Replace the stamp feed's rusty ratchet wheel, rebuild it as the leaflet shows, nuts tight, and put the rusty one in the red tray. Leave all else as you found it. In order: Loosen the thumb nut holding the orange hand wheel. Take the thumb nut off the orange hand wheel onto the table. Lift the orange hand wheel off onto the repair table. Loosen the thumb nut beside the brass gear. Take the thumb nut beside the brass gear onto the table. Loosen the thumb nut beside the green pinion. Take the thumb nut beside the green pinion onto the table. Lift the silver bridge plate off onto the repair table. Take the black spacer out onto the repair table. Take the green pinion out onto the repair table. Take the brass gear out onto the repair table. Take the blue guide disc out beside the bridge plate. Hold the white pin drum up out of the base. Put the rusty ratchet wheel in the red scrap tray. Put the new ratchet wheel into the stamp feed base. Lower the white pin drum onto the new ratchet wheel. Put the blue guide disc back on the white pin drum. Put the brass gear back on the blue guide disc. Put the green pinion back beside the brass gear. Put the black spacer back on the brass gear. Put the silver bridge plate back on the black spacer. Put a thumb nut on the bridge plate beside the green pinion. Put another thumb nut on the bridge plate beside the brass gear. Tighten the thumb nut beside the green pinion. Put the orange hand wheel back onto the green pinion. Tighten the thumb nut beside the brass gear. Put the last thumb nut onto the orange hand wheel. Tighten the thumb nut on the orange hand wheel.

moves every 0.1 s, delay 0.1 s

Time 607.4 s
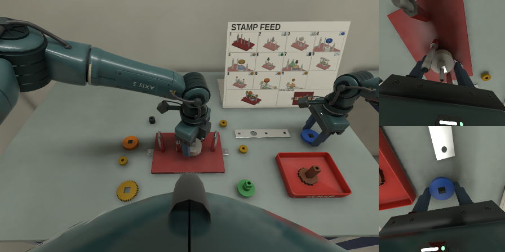C550 R603622342500600500501500600056e624535277 L505615329500600500553500585064e436533313 E500550

R454464494e496482504 L492447494500505500503
R442467493e492481509 L481446488500512500500
R438471492e488484514 L470455480500519500500
R437476491e483485519 L460474472499525500500
R436478491 L453493467499530500500
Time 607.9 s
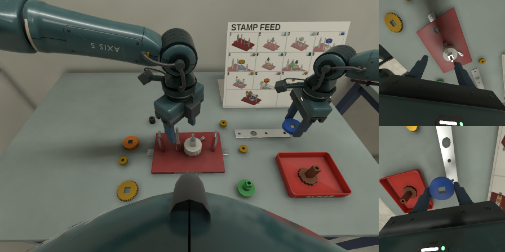C550 R575606338500600500501500600056e619526283 L493592321501600500574499568067e421520308 E500550

R435481491 L450511465499532500500e451502479
R435483491500500501500 L452523466500530500504
R434485491 L456532468500528500500
R434486491e459488528 L458538471499526501505
R433490491 L463543474499523501500
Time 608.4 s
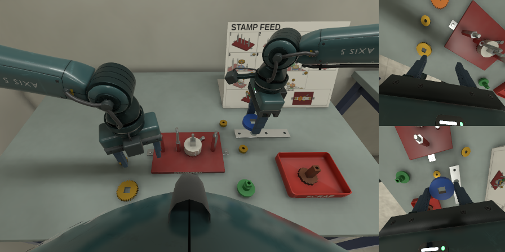C550 R540597333500600499501501600056e602520297 L469604304501600500598499521072e397525297 E500550

R433492492 L469545478500520500500
R433499491 L480539485500513500500
R437504491 L490529492500507500500
R453512493501499501500 L496516497
R472517496e473506508
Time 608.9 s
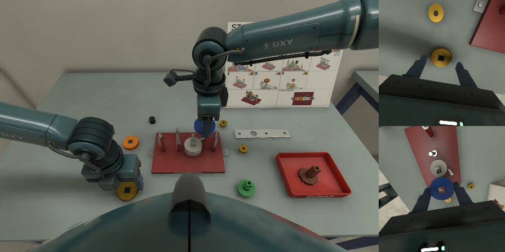C550 R508597329500600499500501600056e577520308 L459621297501600500600499499072e391535293 E500550

R488513499
hold
R500500500500500500500
hold
R501500500 L501501500
R501503500 L501506501
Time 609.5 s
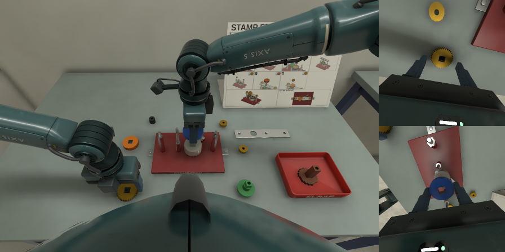C550 R505601329499600500500500600056e573521309 L459622297501600500600499500072e391536293 E500550

R500506500 L500511501e505503504
R500511500499500499500 L500514500
R500515500 L500513500
R500517500 L500508500
R500516500
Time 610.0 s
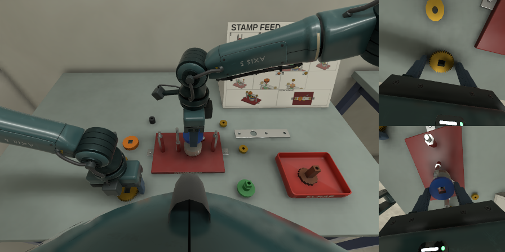C550 R505607329500600499500501600056e572525310 L459627298501600500600499500072e392538294 E500550

R500512500
R500507500
R500505500
R500505500
hold
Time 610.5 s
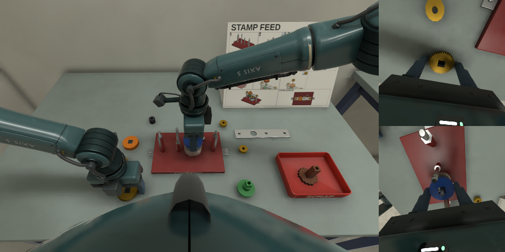C550 R505611329500600499500501600056e571527311 L459627298501600500600499500072e392538294 E500550

R500501500
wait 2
R500505500
R500509500
R500510499
R500507500500500500512 L500500500500500500473
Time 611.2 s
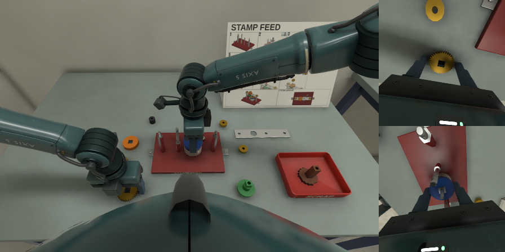C550 R505614329500600499500501600056e571529311 L459627298501600500600499500072e392538294 E500550

R500504500
hold
hold
hold
hold
